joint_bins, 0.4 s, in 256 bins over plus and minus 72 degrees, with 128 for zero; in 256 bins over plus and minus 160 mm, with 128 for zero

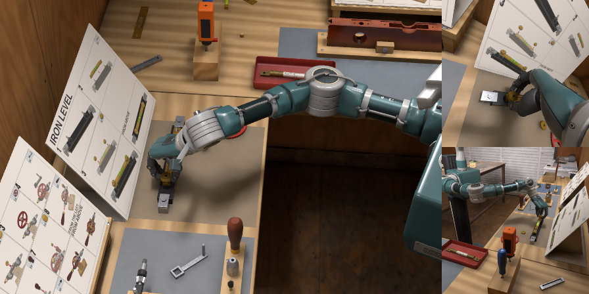R joints 92 0 -84 60 56 -78 63, 686 133 61, 0 1 -100, 100 -2 0, 20, tips 13 29 124, 24 65 125, 7 64 125, -10 40 58, -21 40 53. Torso joints 570. Base. Camera 29 1102 1426, 31 -60 -74, -89 -45 -1

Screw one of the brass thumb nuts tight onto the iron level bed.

124 138 135 134 139 146 85 67 127 119 130 129 134 129 128 133 129 128 128 128 128 128 129 128 128 128 128
